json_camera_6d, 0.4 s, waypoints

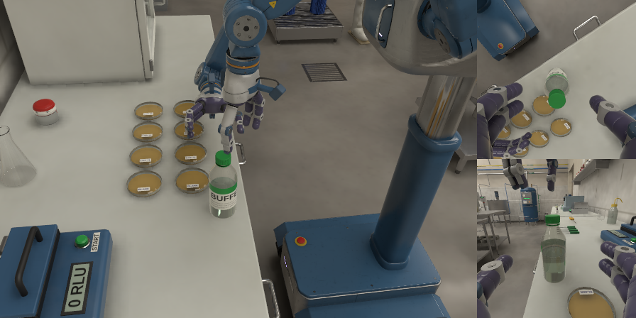R -57 -73 1035, 11 68 -72, -99 3 -12, 105, tips 0 -62 145, 12 60 147, -12 60 147. L 3 -52 852, -3 76 65, -48 56 -68, 80, tips 0 49 145, 12 -48 147, -12 -48 147. Camera 751, 3 -76 -64
{"right": {"position": [-0.057, -0.073, 1.035], "rotation": [0.062, -0.732, -0.679, -0.992, 0.027, -0.121], "gripper": 0.105, "thumb": [0.000, -0.062, 0.145], "index": [0.012, 0.060, 0.147], "middle": [-0.012, 0.060, 0.147]}, "left": {"position": [0.003, -0.052, 0.852], "rotation": [0.878, 0.327, -0.349, -0.477, 0.558, -0.679], "gripper": 0.080, "thumb": [0.000, 0.049, 0.145], "index": [0.012, -0.048, 0.147], "middle": [-0.012, -0.048, 0.147]}}

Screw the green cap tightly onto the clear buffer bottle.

{"done": true}
